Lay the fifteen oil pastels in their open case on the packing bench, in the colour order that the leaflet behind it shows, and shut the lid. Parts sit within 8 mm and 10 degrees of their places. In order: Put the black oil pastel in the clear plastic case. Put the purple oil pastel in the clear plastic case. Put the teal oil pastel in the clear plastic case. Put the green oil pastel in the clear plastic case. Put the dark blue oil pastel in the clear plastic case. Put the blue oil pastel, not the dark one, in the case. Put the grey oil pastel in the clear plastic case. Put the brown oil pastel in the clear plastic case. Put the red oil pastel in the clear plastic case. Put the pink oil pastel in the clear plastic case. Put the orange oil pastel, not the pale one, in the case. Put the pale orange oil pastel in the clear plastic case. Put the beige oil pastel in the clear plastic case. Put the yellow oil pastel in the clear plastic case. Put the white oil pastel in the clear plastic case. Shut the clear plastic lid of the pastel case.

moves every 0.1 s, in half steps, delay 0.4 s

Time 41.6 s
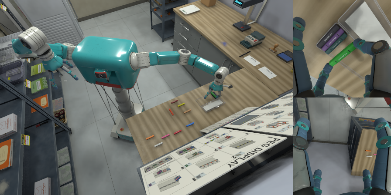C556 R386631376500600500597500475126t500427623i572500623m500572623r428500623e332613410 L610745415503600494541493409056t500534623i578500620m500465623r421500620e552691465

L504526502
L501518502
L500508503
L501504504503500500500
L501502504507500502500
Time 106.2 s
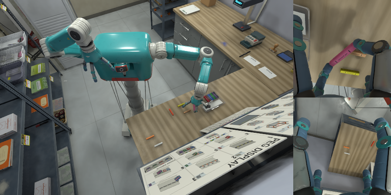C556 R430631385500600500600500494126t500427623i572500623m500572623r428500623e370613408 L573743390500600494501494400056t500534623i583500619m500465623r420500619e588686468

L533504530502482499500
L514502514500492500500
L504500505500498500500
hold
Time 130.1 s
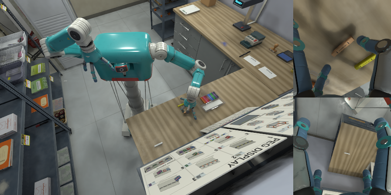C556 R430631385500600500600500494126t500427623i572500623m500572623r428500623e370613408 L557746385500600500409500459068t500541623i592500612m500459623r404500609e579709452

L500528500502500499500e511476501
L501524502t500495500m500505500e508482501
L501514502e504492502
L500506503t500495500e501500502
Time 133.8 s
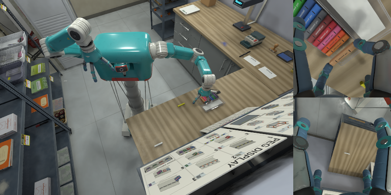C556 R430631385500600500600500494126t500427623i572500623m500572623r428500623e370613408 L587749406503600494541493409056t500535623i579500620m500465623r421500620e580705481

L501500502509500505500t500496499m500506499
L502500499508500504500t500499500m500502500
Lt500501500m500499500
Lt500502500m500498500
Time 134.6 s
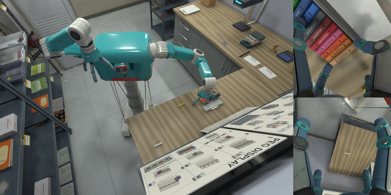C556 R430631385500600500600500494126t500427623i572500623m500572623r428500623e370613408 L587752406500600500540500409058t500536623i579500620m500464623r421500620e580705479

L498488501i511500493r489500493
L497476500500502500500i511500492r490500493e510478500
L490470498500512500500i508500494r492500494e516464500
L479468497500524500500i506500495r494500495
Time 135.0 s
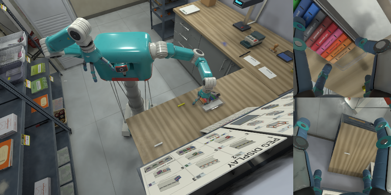C556 R430631385500600500600500494126t500427623i572500623m500572623r428500623e370613408 L587751407500600500540500409063t500538623i581500619m500462623r419500619e580705479

L465470495500540500500
L452474493500554500500r498500498
L446480490500562500500i502500498
L443488490500564500500
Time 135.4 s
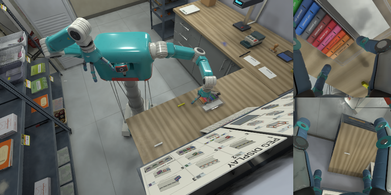C556 R430631385500600500600500494126t500427623i572500623m500572623r428500623e370613408 L586747406500600500535500406067t500541623i594500611m500460623r407500611e583699479

L443494490500564500500
L443498490500562500500
L443502490500562500500
L443504490501564502500
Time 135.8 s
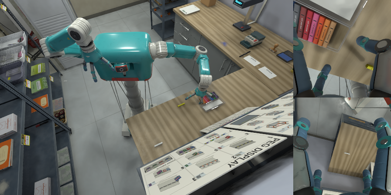C556 R430631385500600500600500494126t500427623i572500623m500572623r428500623e370613408 L574742404500600500489500401067t500541623i594500610m500460623r404500609e585695476

L444506492500564503500
L444508492498562501500e501502470
L447508492500558500500e500506466
L452508493500554500500
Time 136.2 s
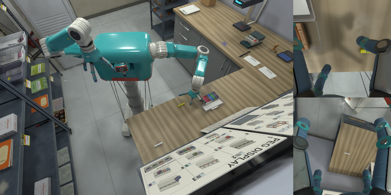C556 R430631385500600500600500494126t500427623i572500623m500572623r428500623e370613408 L563743403501600500449501414067t500541623i594500610m500460623r404500609e586693470

L465506495500540500500
L477502498498524501500
L489500499498510501500
hold
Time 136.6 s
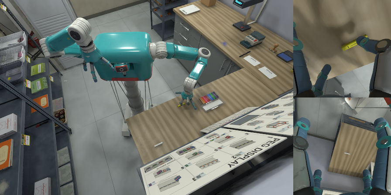C556 R430631385500600500600500494126t500427623i572500623m500572623r428500623e370613408 L551745401500600501417500445067t500541623i594500610m500460623r404500609e587693463

hold
hold
L501510502500500500500
L500524503
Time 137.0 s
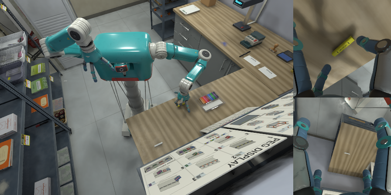C556 R430631385500600500600500494126t500427623i572500623m500572623r428500623e370613408 L547746400500600500409500459067t500541623i594500610m500460623r404500609e586693461

L501530504500502500500
L500528503t500496500i502500498m500504500
L500520503t500495500m500505500
L500510500
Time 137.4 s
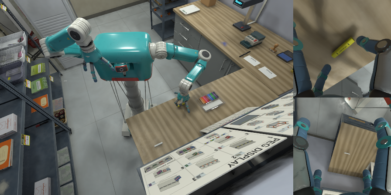C556 R430631385500600500600500494126t500427623i572500623m500572623r428500623e370613408 L547749400500600500409500459067t500541623i594500610m500460623r404500609e586694461

Lt500496500m500504500
Lt500496499i502500498m500505499r501500501
Lt500494499i499500501m500509499r504500503
Li497500503m500509498r505500504
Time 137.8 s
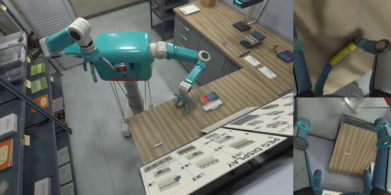C556 R430631385500600500600500494126t500427623i572500623m500572623r428500623e370613408 L547754400500600500408500460060t500536623i594500611m500463623r404500609e585696462

L500496503t500494499i495500504r505500504
L500484503m500509498r505500504
L501472502500496500500i496500503r505500504
L510464502500488500500r506500504
L521462503500476500500r506500504
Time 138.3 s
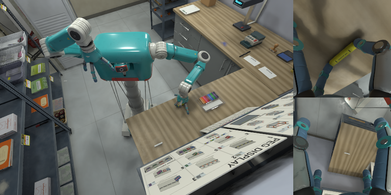C556 R430631385500600500600500494126t500427623i572500623m500572623r428500623e370613408 L547754400500600500408500460056t500535623i592500613m500465623r408500611e585696462

L535464505500460503500i498500501r506500504
L545470507500446503500r506500503
L552478509498438501500e496506537
L552486509498436501500i497500502r503500502
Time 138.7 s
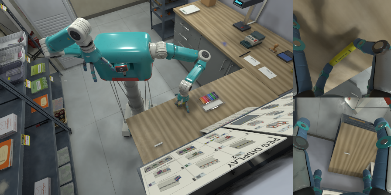C556 R430631385500600500600500494126t500427623i572500623m500572623r428500623e370613408 L548748401500600500411500454056t500535623i588500616m500465623r414500616e586693463

L553494508498436501500i496500502
L553498508498436501500
L553500508497436500500
L552502509497438500500i497500502
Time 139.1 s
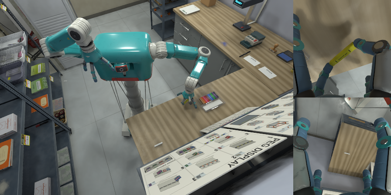C556 R430631385500600500600500494126t500427623i572500623m500572623r428500623e370613408 L558743402499600499437498423056t500535623i586500617m500465623r420500619e586693471

L552506509497438500500
L553508508497436500500
L549506506497440500500
L543506508499448498500
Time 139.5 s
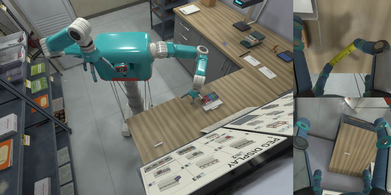C556 R430631385500600500600500494126t500427623i572500623m500572623r428500623e370613408 L569743403499600496480496402056t500535623i582500619m500465623r421500620e584696477

L531504506499462498500
L518502503499476498500e494512502
L510500502499488498500e496510501
hold
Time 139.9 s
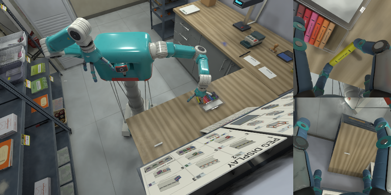C556 R430631385500600500600500494126t500427623i572500623m500572623r428500623e370613408 L582745405501600494530494405056t500535623i579500620m500465623r421500620e583699480

hold
L500496500
hold
hold
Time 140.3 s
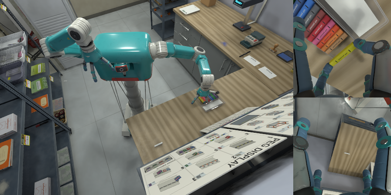C556 R430631385500600500600500494126t500427623i572500623m500572623r428500623e370613408 L584746405503600494540493409056t500535623i579500621m500465623r421500620e582701481

L501512502
L503524503
L501524502
L500518503
L500510503
L501504504503500500500
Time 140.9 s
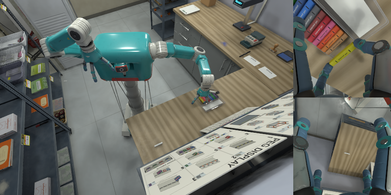C556 R430631385500600500600500494126t500427623i572500623m500572623r428500623e370613408 L584747405503600494540493409056t500535623i579500621m500465623r421500620e581701481

L501502504507502502500
L500502500509502505500t500495499i501500499m500506499r499500499
L499498498507500505500t500498500i501500500m500502500r499500500
L500496500t500501500i500500501m500499500r500500501
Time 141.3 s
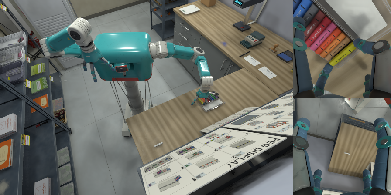C556 R430631385500600500600500494126t500427623i572500623m500572623r428500623e370613408 L585751405503600494540493409056t500535623i579500621m500466623r421500620e581702481

L501498502t500502500i499500500m500498500r501500500
Lt500503500i499500500m500497500r501500500
L500498500i501500499r499500499
Li501500499r498500499
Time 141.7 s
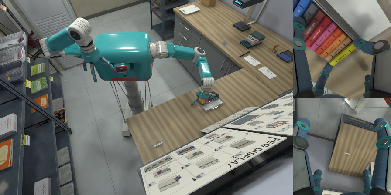C556 R430631385500600500600500494126t500427623i572500623m500572623r428500623e370613408 L585752405500600499540499408057t500535623i581500620m500465623r419500620e582702479

Lt500502500m500498500
L498488501t500502500i502500498m500498500r497500498
L497478500t500502500i503500498r497500498
L486470486500508500500i505500497m500498500r496500498
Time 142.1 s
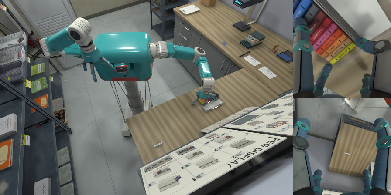C556 R430631385500600500600500494126t500427623i572500623m500572623r428500623e370613408 L585752405500600499540499408062t500538623i578500622m500462623r423500622e582702479

L470466470500516500500t500501500i516500489r490500494
L446466446500528500500i514500491r484500489
L425470427501540502500i513500492e518472418
L415478415500546500500i513500490r493500495e513470396
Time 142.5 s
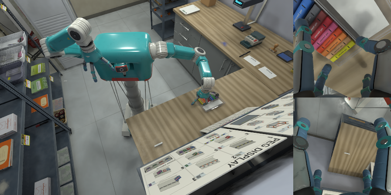C556 R430631385500600500600500494126t500427623i572500623m500572623r428500623e370613408 L584749405500600499539499408066t500540623i576500623m500461623r423500622e583700477

L409486412500548500500i509500493r497500497e501488391
L408492413500548500500i505500496r497500497e484514386
L408496413498548501500i503500497
L405498410500548503500r493500494e466512386
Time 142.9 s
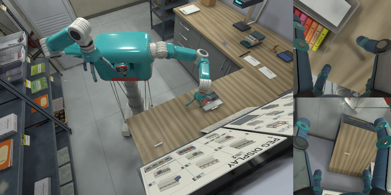C556 R430631385500600500600500494126t500427623i572500623m500572623r428500623e370613408 L571743392500600500516500401067t500541623i588500615m500460623r409500613e586695460

L406496411498548501500e456508386
L406496411498548501500i503500497r494500495e445510390
L405498413498550501500r498500498e441500393
L408500413498548501500i503500497e433496400
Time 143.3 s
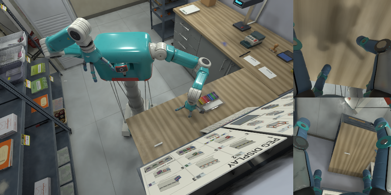C556 R430631385500600500600500494126t500427623i572500623m500572623r428500623e370613408 L551742374500600500480500402068t500541623i595500610m500460623r409500613e580698435

L408504413498548501500i503500497e420504405
L408508413498548501500
L408510413497548500500
L411508417497546500500
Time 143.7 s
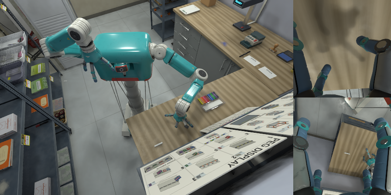C556 R430631385500600500600500494126t500427623i572500623m500572623r428500623e370613408 L531742354500600501446500416068t500541623i594500610m500460623r403500608e567698412

L419508427498542501500
L439506444498532501500
L462504466499520498500
L483502486497510500500
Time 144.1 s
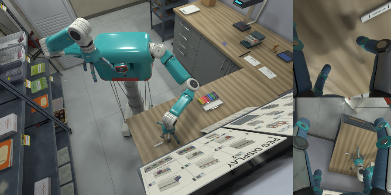C556 R430631385500600500600500494126t500427623i572500623m500572623r428500623e370613408 L511744335500600501420500440068t500541623i594500611m500460623r403500608e547698394

L495500497
hold
L501496502
hold
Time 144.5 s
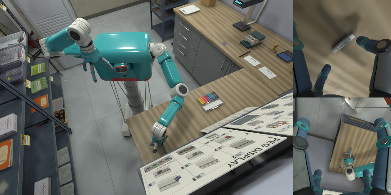C556 R429631385500600500600500494126t500427623i572500623m500572623r428500623e370613408 L500746324500600500409500458068t500541623i594500611m500460623r403500608e534695387

hold
hold
hold
hold
